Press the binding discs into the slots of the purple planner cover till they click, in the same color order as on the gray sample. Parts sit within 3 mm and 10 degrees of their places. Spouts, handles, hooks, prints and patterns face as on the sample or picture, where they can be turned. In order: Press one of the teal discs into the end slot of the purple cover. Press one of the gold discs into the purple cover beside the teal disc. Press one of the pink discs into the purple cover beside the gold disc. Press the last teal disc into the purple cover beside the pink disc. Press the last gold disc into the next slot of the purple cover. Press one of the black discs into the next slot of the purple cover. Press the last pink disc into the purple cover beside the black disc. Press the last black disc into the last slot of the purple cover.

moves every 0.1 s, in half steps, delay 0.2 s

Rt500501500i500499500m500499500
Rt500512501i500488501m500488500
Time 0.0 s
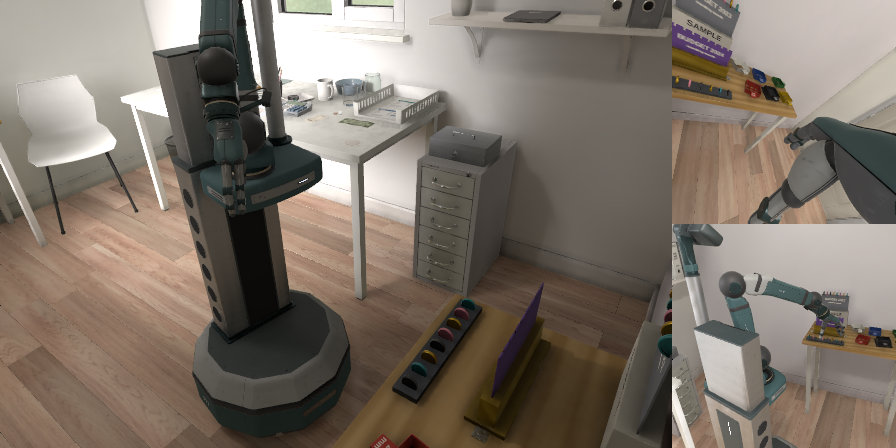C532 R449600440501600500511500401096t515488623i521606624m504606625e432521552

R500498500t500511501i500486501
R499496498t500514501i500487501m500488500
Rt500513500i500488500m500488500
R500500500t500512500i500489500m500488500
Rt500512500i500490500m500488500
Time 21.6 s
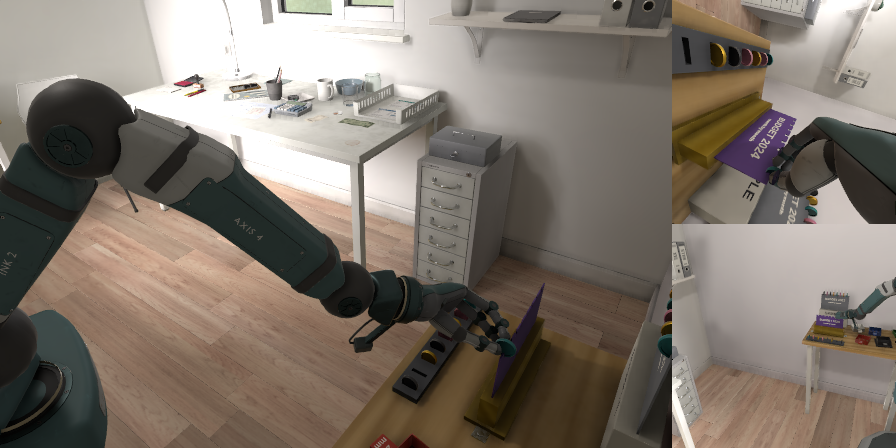C532 R551627367575547453554499584008t514535624i521558626m505558625e434537358

R466496533518506529500i500504500
R460504543520506532500m500501500
R457516554520506532500t501500500i500501499m500501500
R458532560520506532500
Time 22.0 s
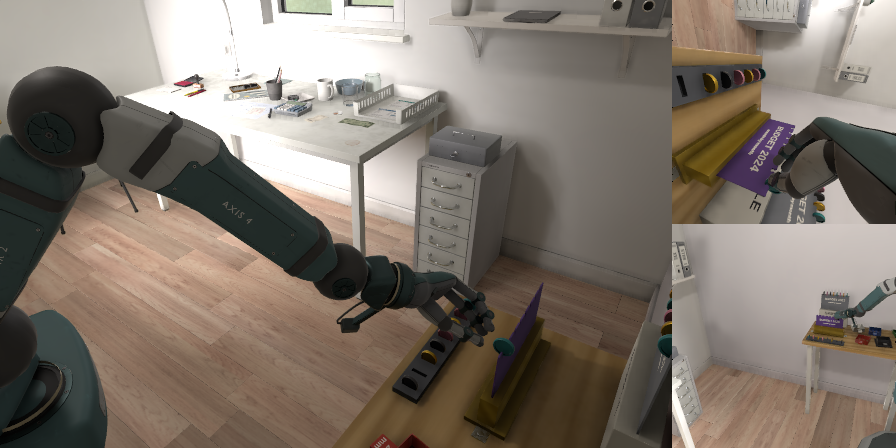C532 R545626372567560456556498583011t514533624i521560626m505559625e430534359

R460544564517506530500
R465562556513504523500
R470574544510502513500
R478576531506500506500
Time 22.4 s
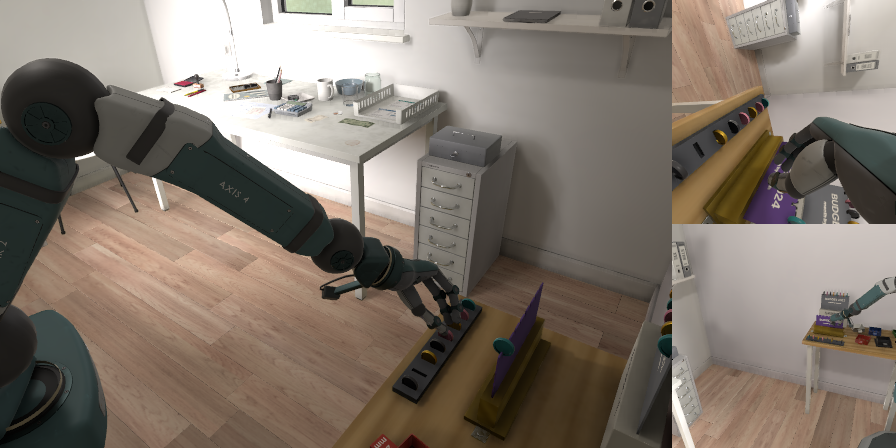C532 R535635386548580464560500580012t515533624i521561625m505560625e430535363

R486572515502500503500
R492560507
R497548504
R499534503
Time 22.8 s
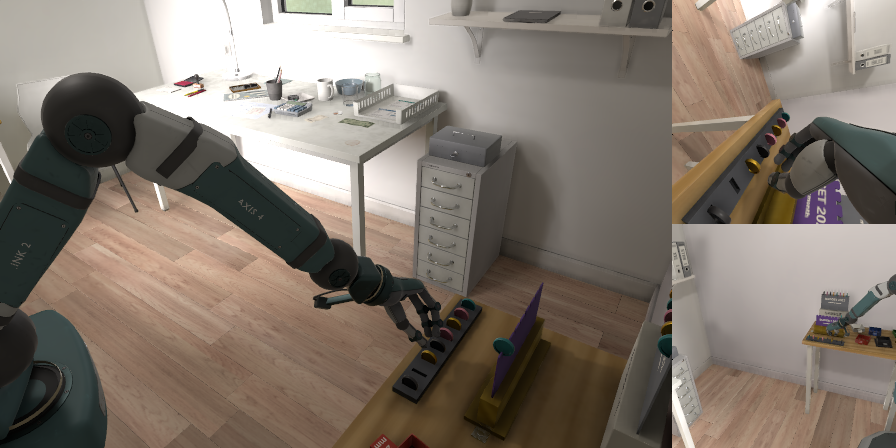C532 R531651391544584466561500580012t515533624i521561625m505560625e436540366

R499524503
hold
R500504500500500500500
R500500500
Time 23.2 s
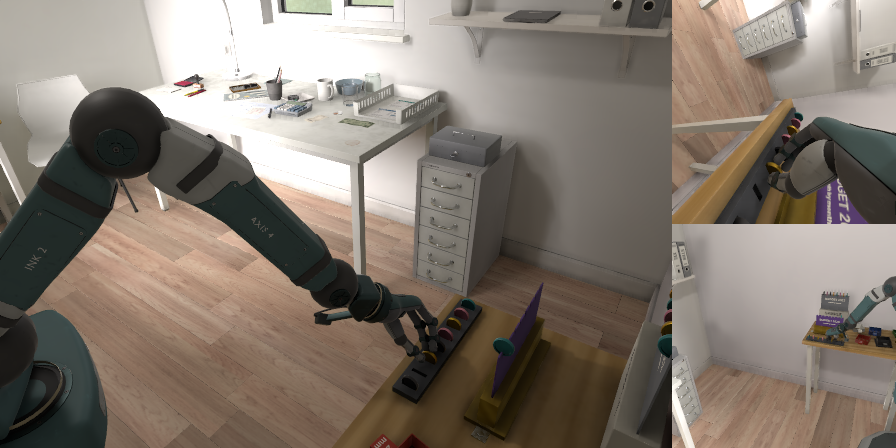C532 R531657391544584467560500580012t515533624i521561625m505560625e439543368

hold
Rt500504500i500496500m500496500
R500498500
Rt500504500i500496500m500495500
R503498501t500504500i500496500m500495500
